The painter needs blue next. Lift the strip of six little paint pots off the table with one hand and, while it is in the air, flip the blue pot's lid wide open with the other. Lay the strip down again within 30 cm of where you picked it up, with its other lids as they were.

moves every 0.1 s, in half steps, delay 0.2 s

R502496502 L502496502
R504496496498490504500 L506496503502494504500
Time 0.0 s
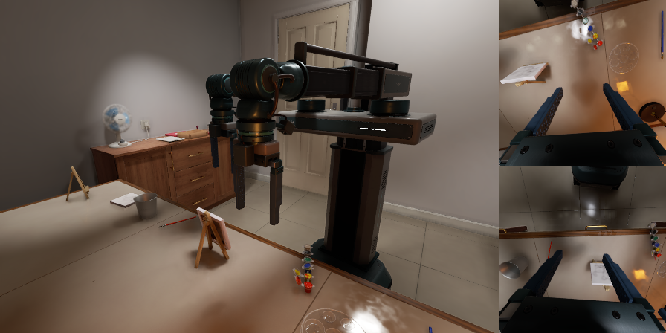C517 R478558429500600500571500429080e495495449 L502558356501600500571500429080e520495373

R506496483495474509492 L517496506509484507500
R511494471489454515500 L529494511517470512500
R514492458486436521487 L538490514524458516500
R517488452487426527500 L542484516526452520500
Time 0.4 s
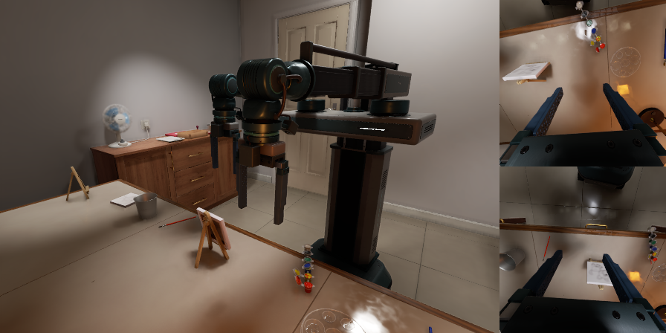C517 R479558427496600497579502439080e497495449 L504558356497600505576505436080e522495373

R521484450489424531485 L540480518528452519500
R521480452491424533500 L538476518530454519500
R523476451491424535495 L538472516532454517500
R527474451494426539500 L536468515532454517500
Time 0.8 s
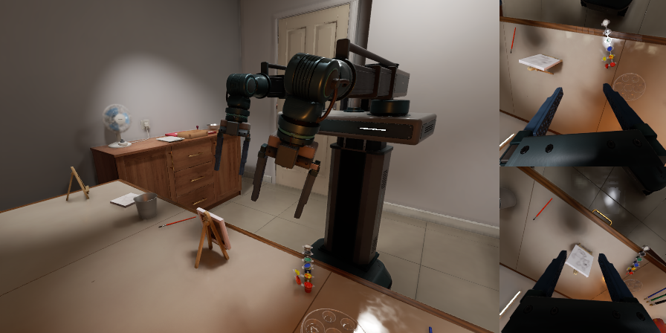C517 R483555416481597482598517488063e508495449 L513555360479596520591526468080e539495368

R530470455496428541495 L533464513534456517500
R534468454496428543500 L533458513534458517500
R536464454498428544497 L535456513534460517500
R538462456499430546500 L535452513536460517500
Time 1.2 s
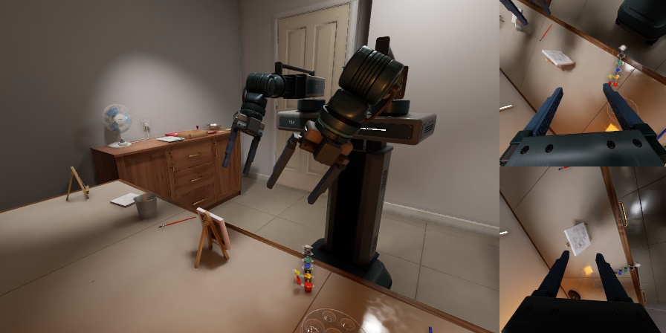C517 R488550406469588465581544538053e519495450 L520549362459585532591541508080e557495365

R540458460501432548500 L535448511536462517500
R544456461501436552500 L535446509536464517500
R549452463499436554500 L537442508538466516500
R551450465500438556500 L537438506538468516500
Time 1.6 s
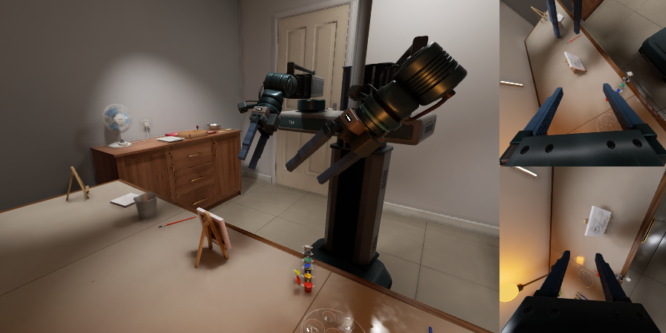C517 R497543396462576447533564569050e530495452 L528539364439570537578544545080e574495364

R553448469500440558500 L539436506538468518500
R557446470500444560500 L541434506540470518500
R562444474500446562500 L545432506540472518500
R564442478498448564500 L547430503538474520500
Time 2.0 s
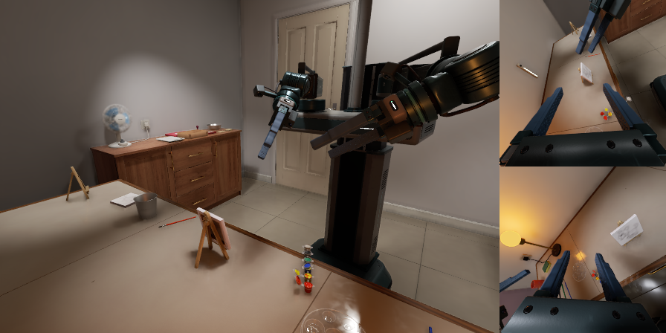C517 R508533388461560430472565571050e540495456 L536527365422550537558536573080e590495366

R568440481499450566500 L551428505538476520500
R571440485497452569500 L553426505540480522500
R573438489495454571500 L555424505540482522500
R566444493494462563500 L549434505534484521500
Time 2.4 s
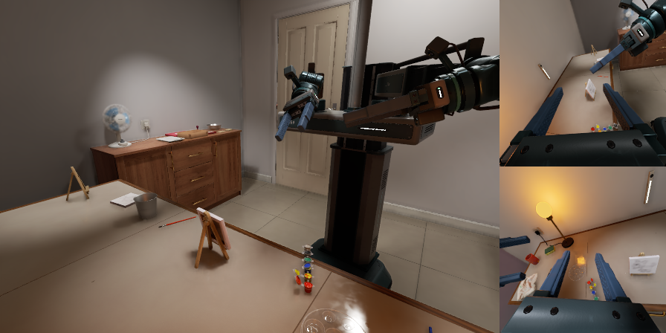C517 R522521383465542416423538551050e550495460 L546512366410528533539518591080e606495370

R552456499495474549500 L539448506526488516500
R530472501495484529500 L524466504515494511500
R514486501497492512500 L510484503
R502494502
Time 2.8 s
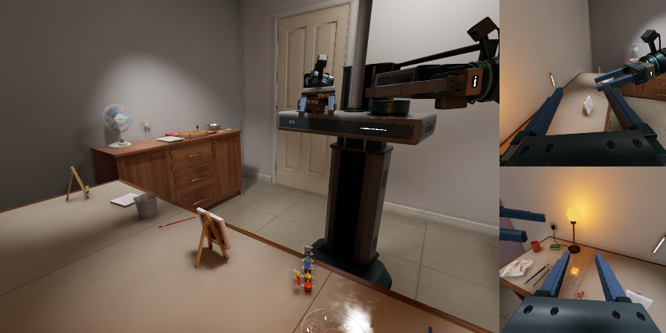C517 R535511381473526407404502529050e557495464 L556500366404509527527501596080e618495374

hold
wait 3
R501498506 L498496504
L499496506
R500496504
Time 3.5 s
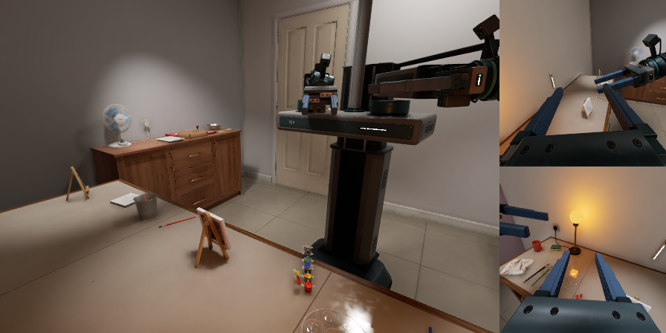C517 R536510381474525407404500527050e557495465 L556500366404507527527500596080e619495375

hold
hold
R500498502
R500502502 L500500502
R498508502e500512500 L500508502e500512500
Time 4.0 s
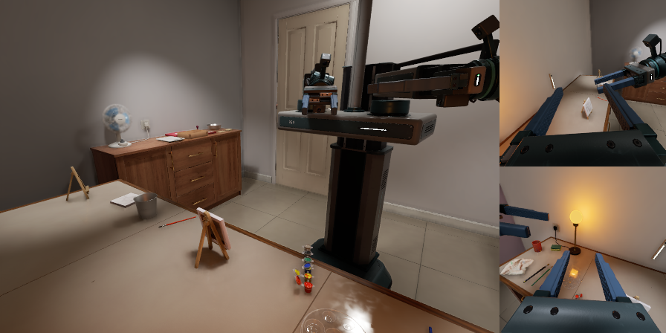C517 R536510381474524407404500527050e557495465 L556499367404507527527500596080e619495375

R498516504e500520500 L500516502e500520500
R500524504e500528500 L500524502e500528500
R500532502e502534500 L500530504e500534502
R500538502e500540498 L500538504e500540502
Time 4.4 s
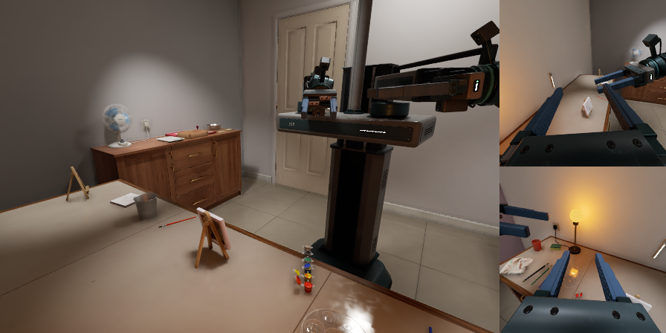C517 R536513382474525407404500527050e557497465 L556502367404507527527500596080e619497375

R500544502e500542500 L500544502e500542500
R500550502e500544498 L500550502e500544500
R500554502e500544498 L500554502e500544500
R500550504e500544500 L500550504e500544502
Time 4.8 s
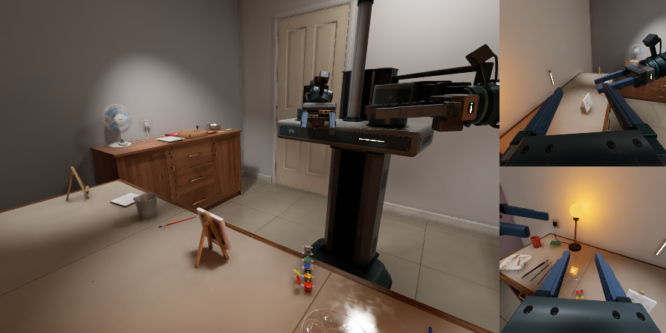C517 R536522381474525407404500527050e557505465 L556511367404507527527500596080e619505375

R500548504e500544500 L500548504e500544500
R500548502e500544498 L500548502e500544500
R500548502e500544498 L500546502e500544500
R500546502e500544500 L498544502e500544500
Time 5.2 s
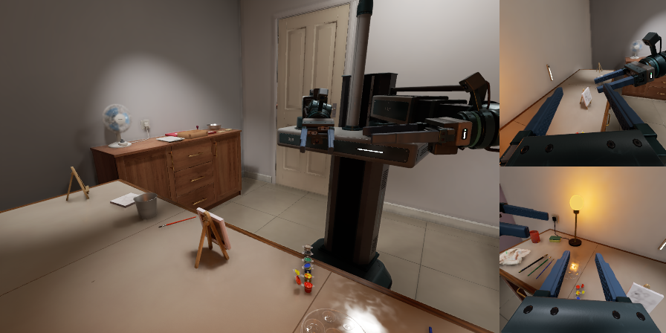C517 R536533382474526407404500527050e557515465 L556522367404509527527500596080e619515375

R500546502e500544500 L498544504e500544500
R500546502e500544500 L500546502e500544500
R500546504e500544500 L500546502e500544500
R500546504e500544500 L500546502e500544500
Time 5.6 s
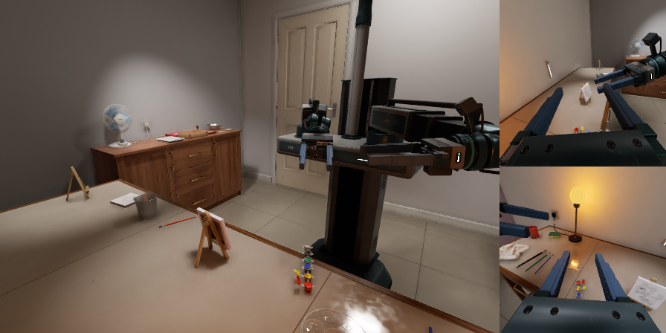C517 R536543381474526407404500527050e557525465 L556532367404508527527500596080e619525375

R500548502e500544500 L500546504e500544502
R500548502e500544498 L500548502e500544500
R500548502e500544498 L500548502e500544500
R500548502e500544500 L500548502e500544500
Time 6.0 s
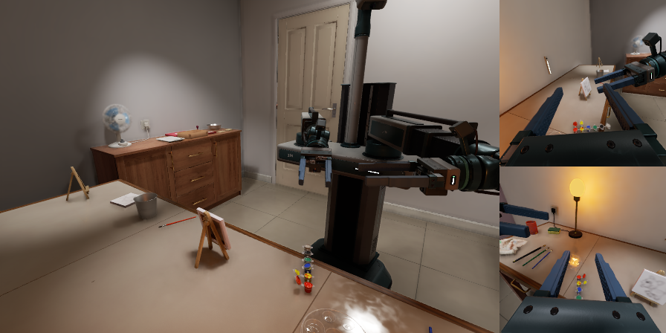C517 R536553381474526407404500527050e557535465 L556542367404509527527500596080e619535375

R498548502e500544498 L500546502e500544502
R498548502e500544500 L500546502e500544500
R500546502e500544500 L500546502e500544502
R500544502e502544500 L500544504e500544502
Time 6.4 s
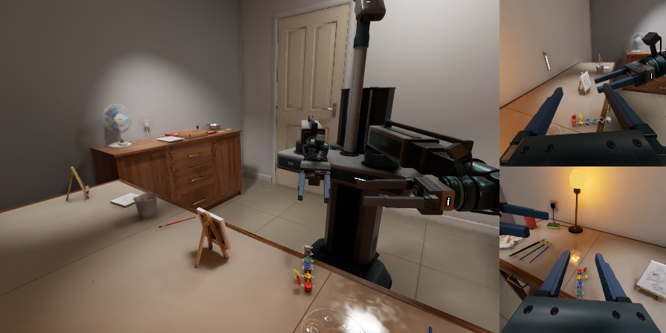C517 R536563381474526407404500527050e557545465 L556552367404509527527500596080e619545375

R500544502e502544500 L500544502e500544502
R500546502e500544500 L500546502e500544500
R500548502e500544500 L500546502e500544500
R500546502e500544500 L500546502e500544502
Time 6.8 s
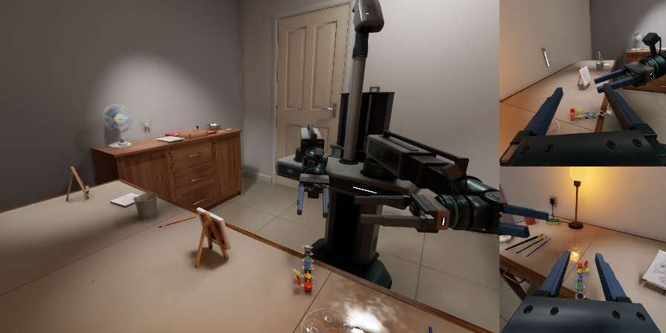C517 R536573381474526407404500527050e557555465 L556562367404508527527500596080e619555375

R500548502e500544500 L500546502e500544500
R500546502e500544500 L500546502e500544502
R500546502e500544500 L500546502e500544502
R500546502e500544500 L500546502e500544502
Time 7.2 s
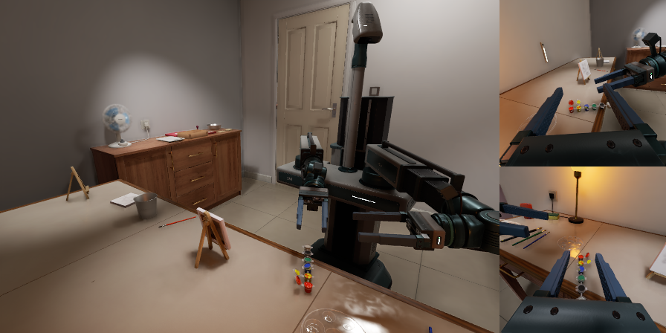C517 R536583381474526407404500527050e557565465 L556572367404508527527500596080e619565375

R500542502e500544500 L500542502e500544502
R500536502e500544502 L498536502e500544502
R500530502e500538502 L498528502e500538502
R500520502e500526502 L500520502e500526502
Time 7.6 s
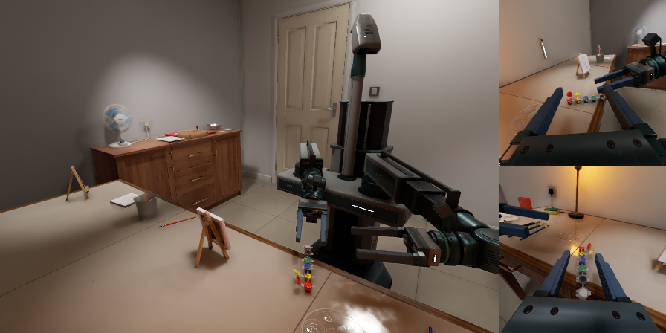C517 R536592381474525407404500527050e557575465 L556582367404508527527500596080e619575375

R500510502e500514500 L500510504e500514502
Re500506500 L500502504500500500500e500506502
L500498502
hold
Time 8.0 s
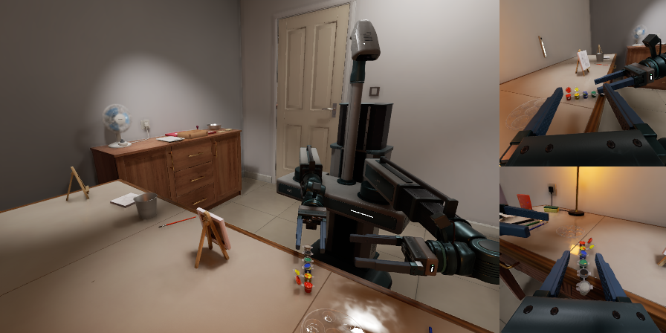C517 R536597381474525407404500527050e557581465 L556586367404507527527500596080e619581375

hold
R498510498506502497500 L500498502500500500494
R495522494510502497500
R493526493512502497500
R493526495514502497500
R496524496512502497500
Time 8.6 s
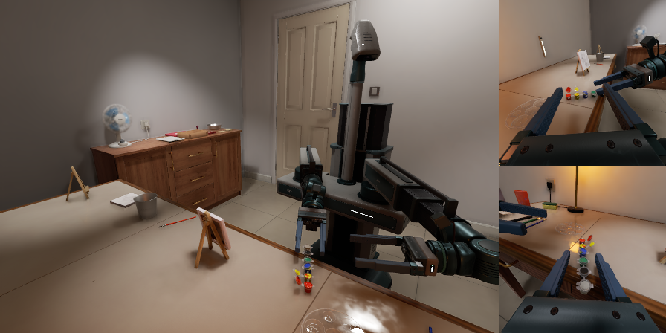C517 R535599381474528408404500528050e557581463 L556586367404507527527500596080e619581375

R498518500510500497500 L500496502500500500494
R500512502506500497500
R500508502504500500500 L500496502500500500494
R500504502502500500500
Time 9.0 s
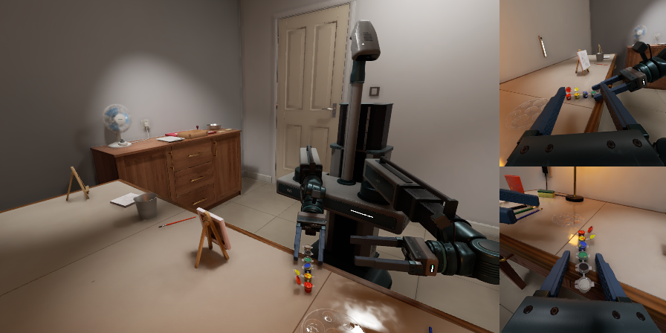C517 R534604379473537411404500529050e556581460 L556586367404507527527500596068e619581375

L500498502500500500494
R500502502500500500494
L498498502500500500494
hold
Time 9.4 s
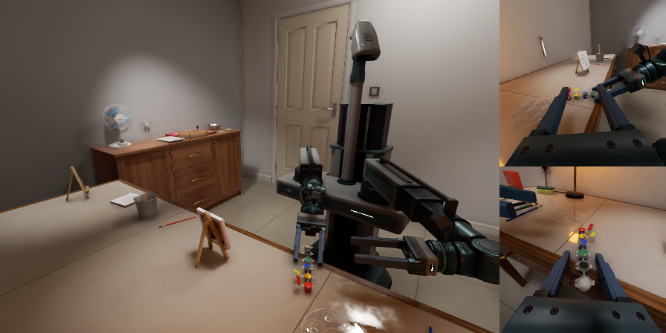C517 R534605380474538412404500529050e556581460 L556586367404507527527500596056e619581375

L500498502500500500494
R500502502502500498494
L500498500498500500494
R500502500502500500494
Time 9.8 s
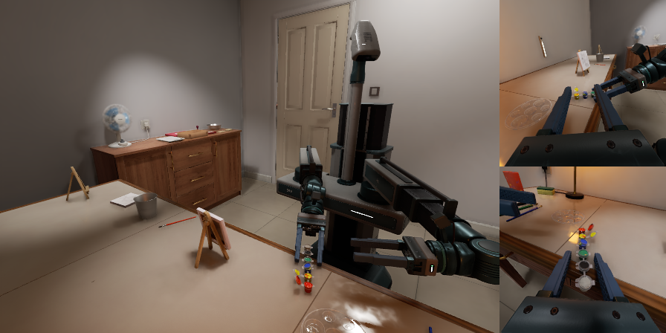C517 R534605380473538411404500529045e556581460 L556586367404507527527499596044e619581375

L500498502500500500494
R502502500502500498494
L498498502500500500494
R502502500502500500494 L498498500
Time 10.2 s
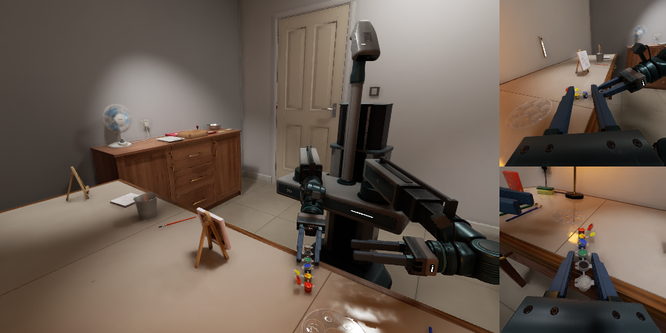C517 R534605380473538411404500529033e556581460 L556586367404507527527500596032e619581375

L500498500500500500494
hold
R502502500 L500498502500500500494
R502502500502500498494
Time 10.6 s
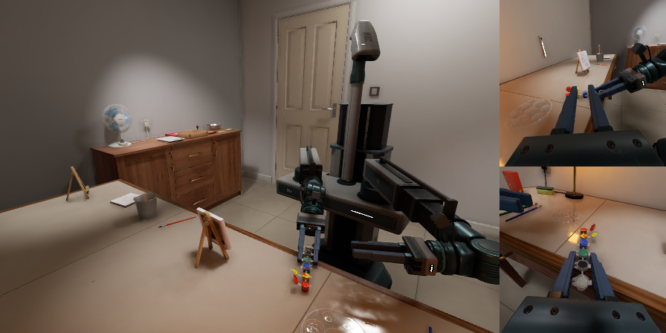C517 R534605380473538412404499529028e556581460 L556586367404507527527500596020e619581375

L500498500500500500495
L500498500
L500498500500500500497
hold
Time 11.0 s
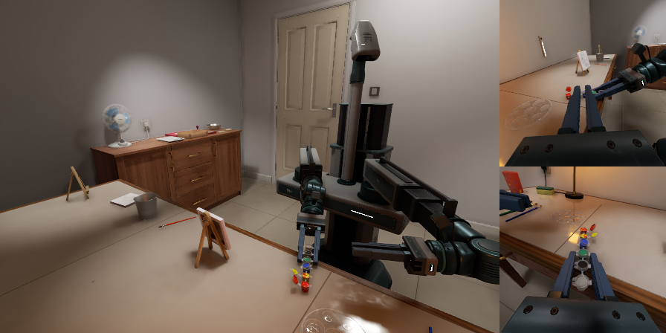C517 R534605380473538412404500529028e556581460 L556586367404507527527500596008e619581375

L500498500
hold
L500498500
hold
L500498500
hold
R502498500 L500494500
R502486500e500484498 L500482500e500484500
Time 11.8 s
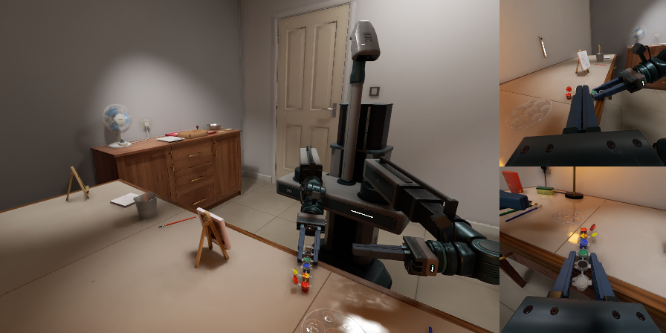C517 R534605380473538412404500529028e556581460 L556586367404507527527500596000e619581375

R502468500e500468498 L500466502e500468500
R500450502e500458502 L500450502e500458500
R500438502e500454504 L500440502e500454500
R500438502e500454504 L500440502e500454500
